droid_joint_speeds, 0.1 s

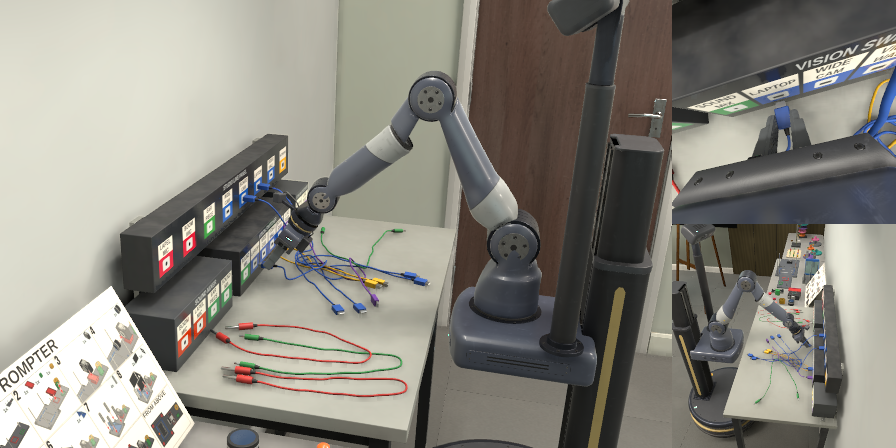R joints -2 38 93 -3 13 4, 623 18 53, 58 1 -82, 1 -100 0, 19. Torso joints 422. Base. Camera 92 1609 758, 21 -92 -34, -97 -24 3

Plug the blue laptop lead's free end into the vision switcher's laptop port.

[0.00, 0.01, -0.03, -0.01, 0.02, 0.01, 1.00, 0.000, 0.000, 0.000, 0.00]
